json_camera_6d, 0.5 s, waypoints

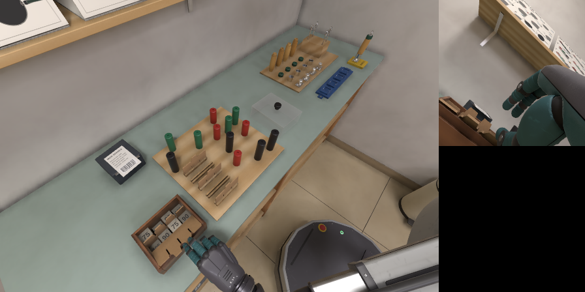R -68 262 521, -61 -16 77, -43 -75 -50, 24, tips 15 28 122, 24 67 123, 6 67 123, -9 31 78, -18 32 70. Base. Camera 1538, 0 -59 -81
{"arm": {"position": [-0.068, 0.262, 0.521], "rotation": [-0.660, 0.643, -0.388, -0.434, -0.748, -0.501], "gripper": 0.024, "thumb": [0.015, 0.028, 0.122], "index": [0.024, 0.067, 0.123], "middle": [0.006, 0.067, 0.123], "ring": [-0.009, 0.031, 0.078], "little": [-0.018, 0.032, 0.070]}, "base": [0.000, 0.000, 0.000]}

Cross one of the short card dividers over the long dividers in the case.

{"arm": {"position": [-0.066, 0.271, 0.534], "rotation": [-0.688, 0.628, -0.365, -0.395, -0.745, -0.537], "gripper": 0.024, "thumb": [0.015, 0.028, 0.122], "index": [0.024, 0.068, 0.123], "middle": [0.005, 0.066, 0.123], "ring": [-0.009, 0.031, 0.078], "little": [-0.017, 0.032, 0.070]}, "base": [0.000, 0.000, 0.000]}
